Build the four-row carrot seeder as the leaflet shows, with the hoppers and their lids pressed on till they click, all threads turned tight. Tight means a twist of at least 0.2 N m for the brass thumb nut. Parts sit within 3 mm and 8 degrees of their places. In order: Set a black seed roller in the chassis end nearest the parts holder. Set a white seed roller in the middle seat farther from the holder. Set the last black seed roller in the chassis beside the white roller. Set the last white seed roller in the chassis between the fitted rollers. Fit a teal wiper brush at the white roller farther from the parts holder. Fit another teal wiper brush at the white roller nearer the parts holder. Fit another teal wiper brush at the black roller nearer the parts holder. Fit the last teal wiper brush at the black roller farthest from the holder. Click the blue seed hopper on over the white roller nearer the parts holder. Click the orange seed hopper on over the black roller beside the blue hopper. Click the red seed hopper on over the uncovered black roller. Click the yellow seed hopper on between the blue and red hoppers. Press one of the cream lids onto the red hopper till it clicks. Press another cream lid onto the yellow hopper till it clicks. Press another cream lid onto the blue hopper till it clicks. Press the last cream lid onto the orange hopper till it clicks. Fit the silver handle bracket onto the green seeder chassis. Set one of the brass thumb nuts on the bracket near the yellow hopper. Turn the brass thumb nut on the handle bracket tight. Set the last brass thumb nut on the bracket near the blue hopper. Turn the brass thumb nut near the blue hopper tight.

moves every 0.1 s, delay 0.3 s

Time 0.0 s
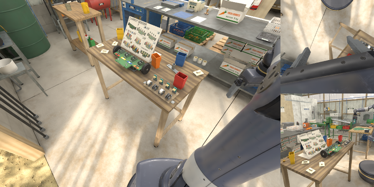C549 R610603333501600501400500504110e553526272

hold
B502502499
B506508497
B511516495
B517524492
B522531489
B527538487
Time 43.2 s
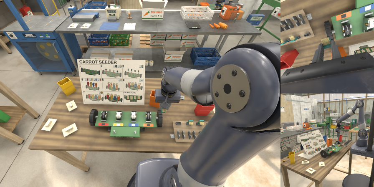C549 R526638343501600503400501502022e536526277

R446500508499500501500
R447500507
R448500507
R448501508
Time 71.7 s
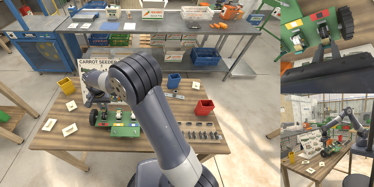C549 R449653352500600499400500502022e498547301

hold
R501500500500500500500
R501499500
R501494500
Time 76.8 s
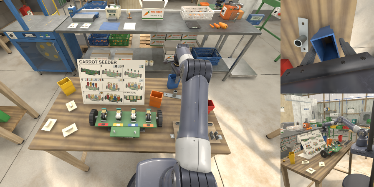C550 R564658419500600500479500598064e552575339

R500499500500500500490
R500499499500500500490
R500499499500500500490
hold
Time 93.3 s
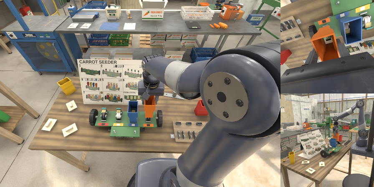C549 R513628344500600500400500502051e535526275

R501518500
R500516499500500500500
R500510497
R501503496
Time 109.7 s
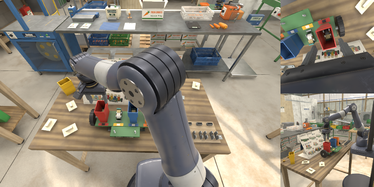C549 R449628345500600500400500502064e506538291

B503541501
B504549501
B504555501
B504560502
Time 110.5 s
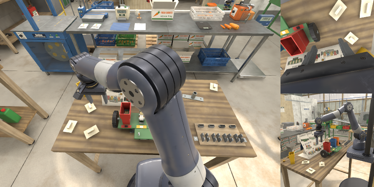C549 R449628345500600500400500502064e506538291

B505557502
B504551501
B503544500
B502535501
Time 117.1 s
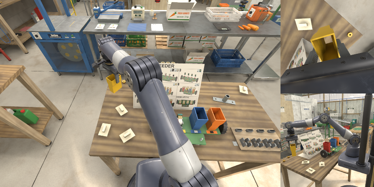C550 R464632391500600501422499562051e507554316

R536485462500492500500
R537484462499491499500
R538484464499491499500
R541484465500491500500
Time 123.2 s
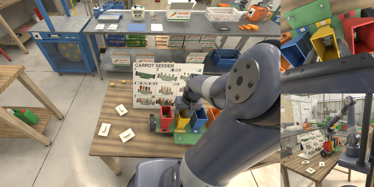C549 R556643336500600500400500503064e544526275

R500486500
R499475499
R496465499
R485468499500501500500
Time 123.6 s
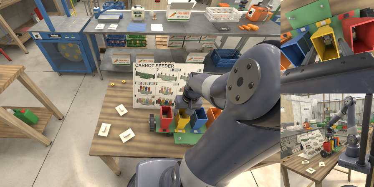C549 R556640336500600500400500503064e543526273

R470483498
R459496498500501500468
R453505498500502500500
R450508498500502500500
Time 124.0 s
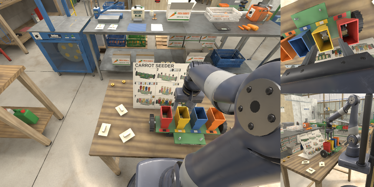C549 R549628335500600500400500504064e541525263

R450508498500502501500
R449509498500502501500
R450509498
R450509498500502501500
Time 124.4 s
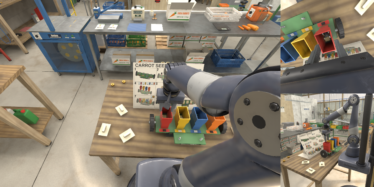C549 R527630334501600500400501507034e539525265

R451508498
R450508498500502501500
R450508499
R450509499500502500500
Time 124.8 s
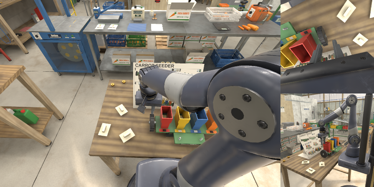C549 R505634333501600500400501510032e534526271

R450509498
R450509498500502501500
R450508498
R450510499500502501500
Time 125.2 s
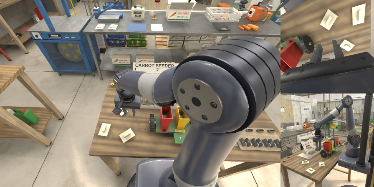C549 R482637333501600500401501512032e524528279

R452512499
R457520498501502501500
R466532498
R478542499
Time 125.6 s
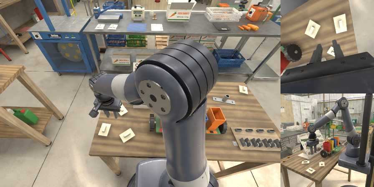C549 R460642332501600499401501515032e511534285

R490548500
R498542500
R501531500
R501517500
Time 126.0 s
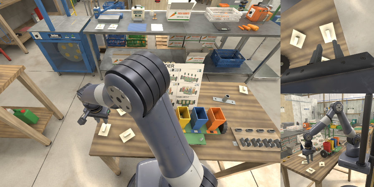C549 R449659332501600500401501516032e498543292

R502506499
R502501499
hold
hold
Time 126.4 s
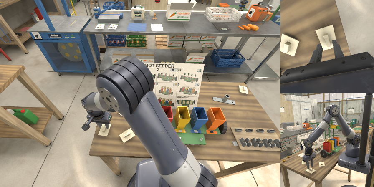C549 R449669331500600500401500516032e494547295

R498505498
R497511497
R498514498499500500500
R500512499
R501507500
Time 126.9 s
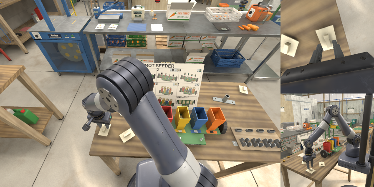C549 R448670331500600500401500516032e492548296

hold
R501499499
R501499499500500500468
hold
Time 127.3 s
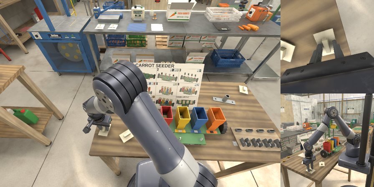C549 R448675331500600499401500516032e491550298

hold
hold
hold
hold
hold
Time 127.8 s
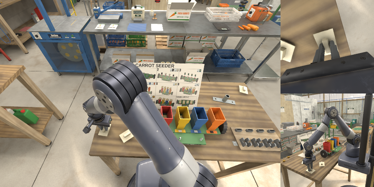C549 R448675331500600499401500516013e491550298

hold
R501490500
R503479500
R514468500
R527464501500499500500
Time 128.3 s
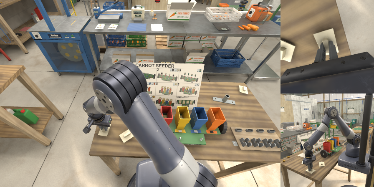C549 R448673331500600499401500516012e491550297

R537467502500498500500
R544473502500498500500
R547476503500498500500
R547476503500498500500
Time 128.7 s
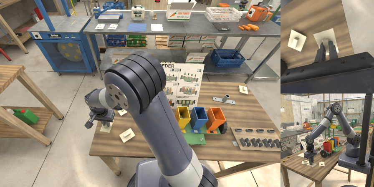C549 R458659331500600500401500515012e503540292

R547476502500498499500
R548476502500498499500
R548477503500498499500
R547477503500498500500
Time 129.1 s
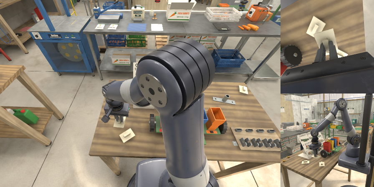C549 R479648333499600500401499512012e518531285

R547476503
R546476503500498499500
R546477503500498499500
R548476503500498499500
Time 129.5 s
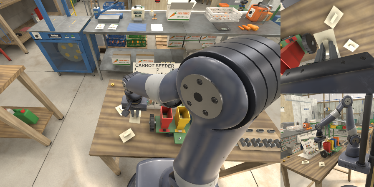C549 R500638334499600500400499509012e531526275

R548476503500498500500
R545478503500498500500
R540488503
R534500503500499499500
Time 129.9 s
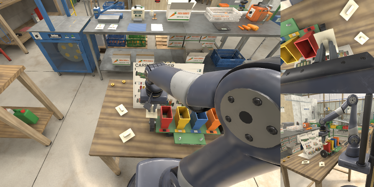C549 R520628335499600500400499506012e539525265

R520511502500499499500
R509516501
R503512501
hold
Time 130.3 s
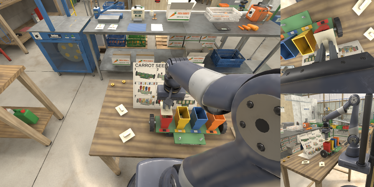C549 R534627336500600500400500504012e540525264

R500500500
hold
hold
R500501499
R500504499499500500500
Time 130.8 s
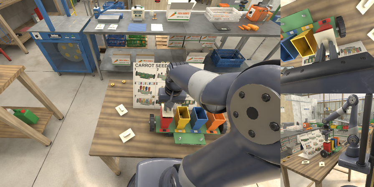C549 R535630336500600500400500504012e540525266

R500506499
R500507500
R500509500
R501510499
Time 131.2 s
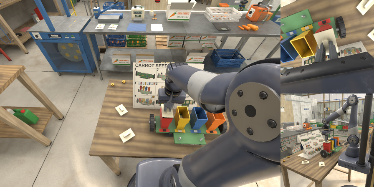C549 R535632336500600499400500504012e540525267

R500510500
R500512500
R500513500
hold
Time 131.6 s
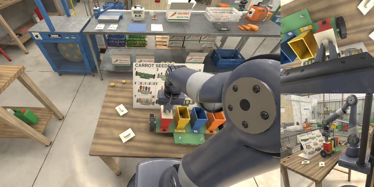C549 R535634337500600499400500504012e540525269

hold
R500505500
R500499500
R500498500
R500497500
hold
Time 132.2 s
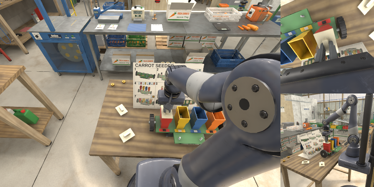C549 R535634336500600499400500504012e540525268

hold
R500497500500500500513
hold
hold
hold
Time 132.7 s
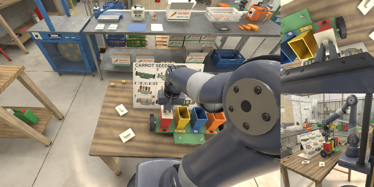C549 R535633336500600500400500504018e540525268

R500496499
R500487499
R499478499500501500500
R495471499500503500500
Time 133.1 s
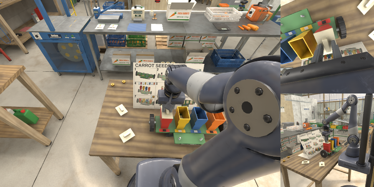C549 R535632336500600500400500504025e540525267

R487478496500506500500
R478497494500511500500
R472514492499515500506
R469524492499516500500
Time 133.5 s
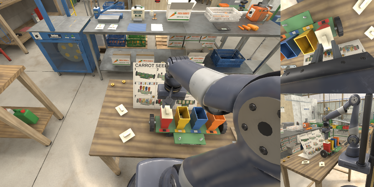C549 R531622335500600500400500509025e540524260

R469528492500517500500
R469529491501517500500
R468528491501517500500
R468528491500517501500
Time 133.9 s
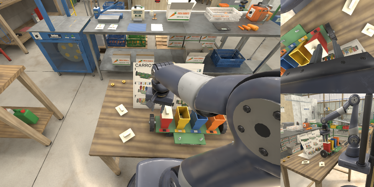C549 R518631332501600499406501533031e538525265

R468529491500517501500
R468529491501517501500
R468528491501517500500
R468528491500517500500
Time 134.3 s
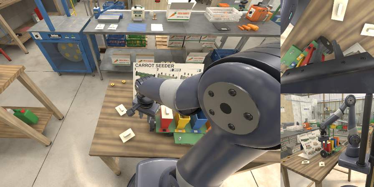C549 R503644328501600499417501556031e532526275

R469529492500517501500
R472531493501516501500
R478530494501512501500
R489524497500506501500
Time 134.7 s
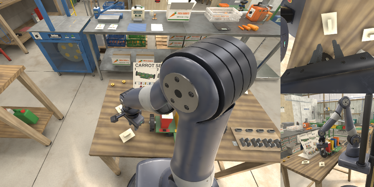C549 R489657324501600500434501575031e520531284

R497516499
R500506499
R501500499500500500500
hold
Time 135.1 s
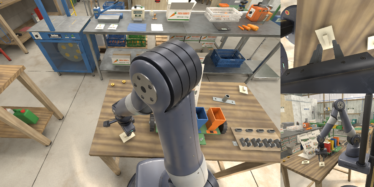C549 R482668322500600500444500583031e511536291

hold
R501505499
R500511499
R500514499
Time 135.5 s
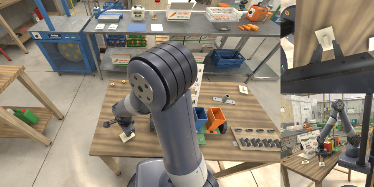C549 R482669322500600500444500583031e510536291

R500512499
R501507499
hold
hold
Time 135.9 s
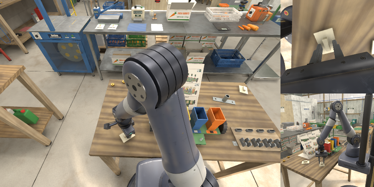C549 R482674322500600500444500583031e507539295

R501500499500500500468
hold
hold
R501499500
hold
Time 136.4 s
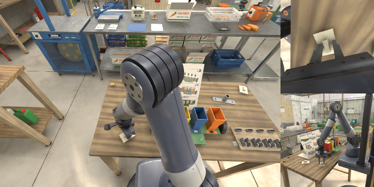C549 R482675322500600500444500583026e507539295

hold
hold
hold
R501490500
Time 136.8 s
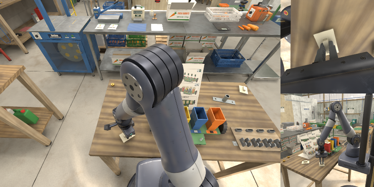C549 R482675322500600500444500583012e507539295

R501478500
R501463499
R501452499
R502449500
R503448501500499500500
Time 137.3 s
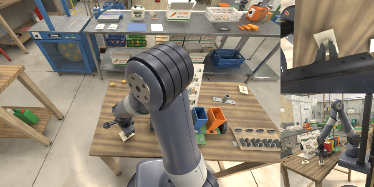C549 R482665322500600500444500583012e512534289

R509449501500497500500
R517452502500494500500
R528459505500490500500
R537466507500487500500
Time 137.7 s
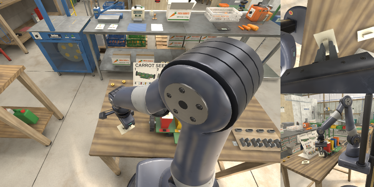C549 R484642322500600500442500581012e526527275

R544476508499485500500
R548485509500483500500
R550490509500482499500
R551491509500481499500
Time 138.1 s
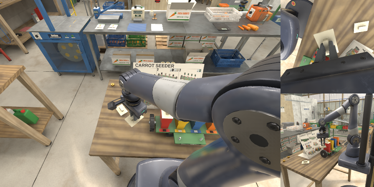C549 R499627325499600500428499569012e538525263

R550492509500482499500
R550493509500482499500
R551492510500481500500
R551492510500481500500
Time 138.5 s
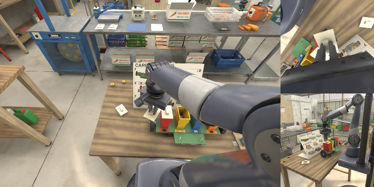C549 R521622329499600500412499547012e541524256

R550494509500482499500
R548497509500483499500
R540510508500486499500
R530524506500489499500
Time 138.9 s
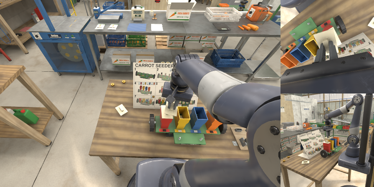C549 R543619333499600500402499520012e540524256

R517529504
R505524501500498500500
R501514500
hold
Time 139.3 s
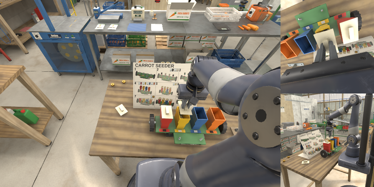C549 R556626335500600499400500505012e541525264

hold
hold
R500502499
R500504499
R501506499
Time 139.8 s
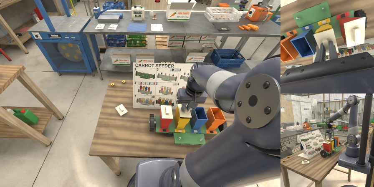C549 R556630335500600500400500504012e542525266

R501507500
R500509500
R500510499
R500510499
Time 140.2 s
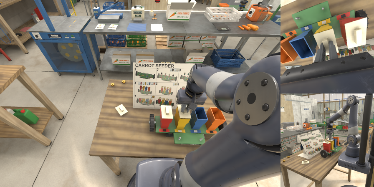C549 R556633335500600500400500504012e542525268

R500512500499500500500
R500513500
hold
hold
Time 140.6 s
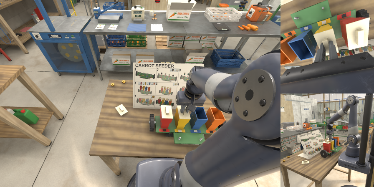C549 R556634336500600500400500504012e542525269

R500506500
R500499500
R500498500
hold
R500497500
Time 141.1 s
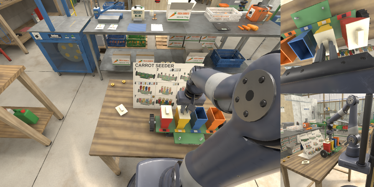C549 R556634335500600500400500504012e542525268

hold
R500497500499500500513
hold
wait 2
R500499499
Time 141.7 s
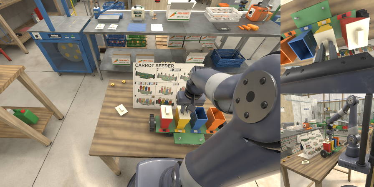C549 R556633335500600500400500504020e542525267

R500491499
R500482500
R496473504500499500500
R489470509500497500500
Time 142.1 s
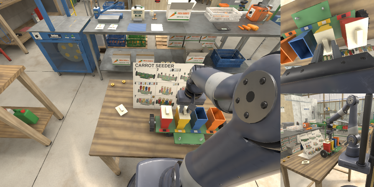C549 R556632335500600499400500504025e542525266

R479484516500494500500
R470503523500492500506
R465516528500491500500
R464521528500491501500
